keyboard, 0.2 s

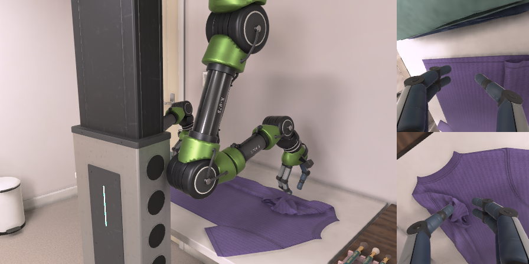R 324 453 1042, 7 100 7, -90 9 -43, 33, tips 0 -26 146, 12 24 147, -12 24 147. L -65 504 1446, -23 94 -24, 82 32 47, 44, tips 0 31 146, 12 -29 147, -12 -30 147. Base. Camera 590, 0 25 97, 100 -1 0

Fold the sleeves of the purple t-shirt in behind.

R> a4 f7 w8 e2 j1 x1
